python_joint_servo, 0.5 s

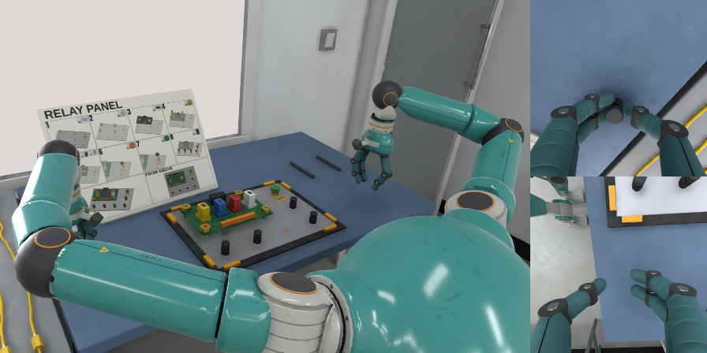R joints 110 98 -56 119 112 -102 52, 417 -311 118, 0 0 -100, 100 0 0, 30, tips 0 -24 146, 12 23 147, -12 23 146. L joints 107 77 -70 72 96 -92 -39, 605 396 17, 1 0 -100, -51 86 -1, 8, tips 0 12 144, 12 -13 146, -12 -14 146. Torso joints 350. Base. Camera -208 529 623, 70 -55 -46, -58 -81 8
right.servo_j([1.924, 1.708, -0.975, 2.079, 1.962, -1.772, 0.910])
right.gripper.move(0.030)
right.move_thumb(0.000, -0.024, 0.146)
right.move_index(0.012, 0.023, 0.147)
right.move_middle(-0.012, 0.023, 0.146)
left.servo_j([1.872, 1.352, -1.225, 1.257, 1.674, -1.613, -0.682])
left.gripper.move(0.008)
left.move_thumb(0.000, 0.012, 0.144)
left.move_index(0.012, -0.013, 0.146)
left.move_middle(-0.012, -0.014, 0.146)
torso.move(0.350)
base.move(0.000, 0.000, 0.000)

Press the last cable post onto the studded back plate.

right.servo_j([1.919, 1.709, -0.978, 2.080, 1.960, -1.766, 0.909])
right.move_middle(-0.012, 0.023, 0.147)
left.servo_j([1.930, 1.367, -1.210, 1.328, 1.693, -1.680, -0.608])
left.gripper.move(0.000)
left.move_thumb(0.000, -0.003, 0.137)
left.move_index(0.012, -0.001, 0.141)
left.move_middle(-0.012, -0.001, 0.141)
torso.move(0.352)
